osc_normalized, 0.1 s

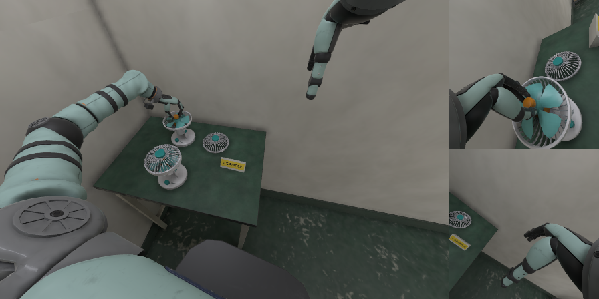R 405 -2 467, 0 0 -100, 100 0 0, 81, tips 13 -10 103, 18 89 104, 3 90 105. L 559 468 150, -2 1 -100, -84 54 2, 22, tips 14 -21 105, 18 -55 106, 3 -57 105. Base. Camera 118 34 593, 58 26 -77, 37 -93 -3

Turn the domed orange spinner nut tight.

[-0.002, -0.002, 0.001, 0.000, 0.000, 0.000, -1.00, 0.000, 0.000, 0.000, 0.000, 0.000, 0.000, 0.000, 0.000, 0.000, 0.000, 0.000, 0.000, -0.002, -0.001, 0.303, 0.25, 0.000, 0.000, 0.000, 0.000, 0.000, 0.000, 0.000, 0.000, 0.000, 0.000, 0.000, 0.000]
